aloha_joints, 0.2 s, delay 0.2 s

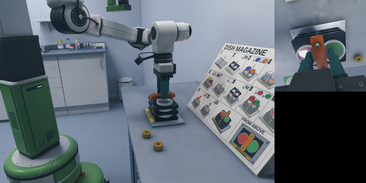R joints -79 76 92 122 -77 -96 -81, 657 105 95, 0 0 -100, 63 -78 0, 38. Torso joints 403. Base. Camera 922 -524 333, -49 81 -31, 86 50 -4
[-1.384, 1.325, 1.599, 2.132, -1.346, -1.678, -1.418, 0.40, 0.403, 0.000, 0.000, 0.000]

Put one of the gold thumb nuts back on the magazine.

[-1.381, 1.331, 1.588, 2.135, -1.358, -1.684, -1.422, 0.49, 0.404, 0.000, 0.000, 0.000]
